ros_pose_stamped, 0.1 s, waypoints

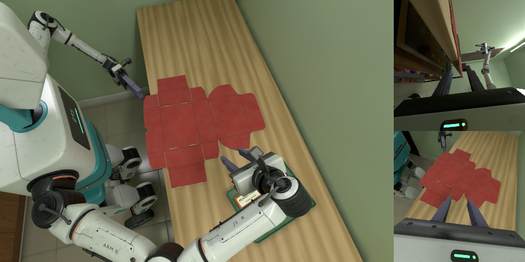R 527 -313 1058, 0 64 -77, 100 0 0, 50. L 356 208 861, 29 -96 0, 0 0 100, 44. Base. Camera 353 -449 1685, 17 39 -91, 89 -46 -3
right_pose: {position: {x: 0.5272, y: -0.3133, z: 1.0578}, orientation: {x: -0.667, y: -0.663, z: -0.239, w: 0.241}}
right_gripper: {position: 0.0501}
left_pose: {position: {x: 0.3556, y: 0.2082, z: 0.8612}, orientation: {x: 0.699, y: 0.104, z: 0.106, w: 0.699}}
left_gripper: {position: 0.0437}
base: {forward: 0.0000, left: 0.0000, turn_left: 0.000}

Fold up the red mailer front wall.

right_pose: {position: {x: 0.5272, y: -0.3133, z: 1.0577}, orientation: {x: -0.670, y: -0.663, z: -0.239, w: 0.235}}
left_pose: {position: {x: 0.3521, y: 0.1655, z: 0.8612}, orientation: {x: 0.700, y: 0.104, z: 0.107, w: 0.699}}
base: {forward: -0.0003, left: 0.0000, turn_left: 0.000}
